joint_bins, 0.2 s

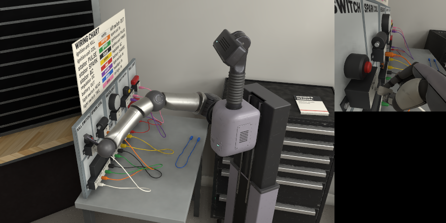R joints 111 4 38 55 100 107 12, 585 -200 236, 41 -57 -71, -81 -59 0, 0, tips 5 33 103, 14 50 106, 6 37 53, -9 37 47. Torso joints 789. Base. Camera 809 1054 1122, -35 -80 -49, -91 40 -1

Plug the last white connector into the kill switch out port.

131 130 128 134 128 128 131 1 128 128 129 128 128 128 128 128 128 128 128 128 128 128 128 128
